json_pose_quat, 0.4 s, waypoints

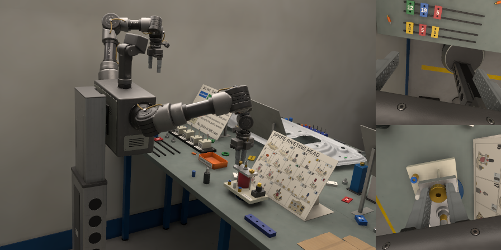R 538 -293 150, 0 0 -100, 99 12 0, 23. L 389 420 462, 0 0 -100, 0 -100 0, 110. Base. Camera -649 -1840 961, 47 82 -32, 88 -47 7
{"right": {"position": [0.538, -0.293, 0.150], "rotation": [0.000, -0.665, -0.747, 0.001], "gripper": 0.023}, "left": {"position": [0.389, 0.420, 0.462], "rotation": [0.001, 1.000, 0.000, 0.001], "gripper": 0.110}, "base": [0.000, 0.000, 0.000]}

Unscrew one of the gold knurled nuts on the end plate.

{"right": {"position": [0.539, -0.293, 0.148], "rotation": [0.001, -0.666, -0.746, 0.001], "gripper": 0.018}, "left": {"position": [0.389, 0.419, 0.462]}}
